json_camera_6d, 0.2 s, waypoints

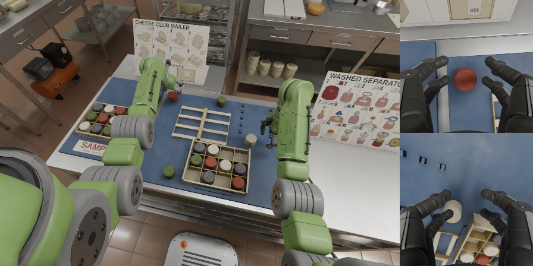R 288 21 761, 0 56 83, 14 82 -55, 46, tips 19 -31 147, 18 31 147, -18 31 147, -18 -31 147. L -139 -234 944, 16 4 99, 95 25 -17, 55, tips 19 36 147, 18 -36 146, -18 -36 147, -18 35 147. Base. Head 12 56. Camera 744, 0 -56 -83
{"right": {"position": [0.288, 0.021, 0.761], "rotation": [0.990, -0.120, 0.075, 0.141, 0.821, -0.553], "gripper": 0.046, "thumb": [0.019, -0.031, 0.147], "index": [0.018, 0.031, 0.147], "middle": [-0.018, 0.031, 0.147], "ring": [-0.018, -0.031, 0.147]}, "left": {"position": [-0.139, -0.234, 0.944], "rotation": [0.249, -0.969, -0.002, 0.955, 0.246, -0.166], "gripper": 0.055, "thumb": [0.019, 0.036, 0.147], "index": [0.018, -0.036, 0.146], "middle": [-0.018, -0.036, 0.147], "ring": [-0.018, 0.035, 0.147]}, "base": [0.000, 0.000, 0.000], "head": [0.208, 0.977]}

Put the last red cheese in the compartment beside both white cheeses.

{"right": {"position": [0.288, 0.021, 0.761], "rotation": [0.990, -0.120, 0.075, 0.142, 0.821, -0.553], "gripper": 0.045, "thumb": [0.019, -0.031, 0.147], "index": [0.018, 0.031, 0.147], "middle": [-0.018, 0.031, 0.147], "ring": [-0.018, -0.031, 0.147]}, "left": {"position": [-0.139, -0.223, 0.960], "rotation": [0.249, -0.969, -0.004, 0.955, 0.246, -0.166], "gripper": 0.056, "thumb": [0.019, 0.035, 0.147], "index": [0.018, -0.035, 0.146], "middle": [-0.018, -0.036, 0.147], "ring": [-0.018, 0.035, 0.147]}, "base": [0.000, 0.000, 0.000], "head": [0.211, 0.977]}
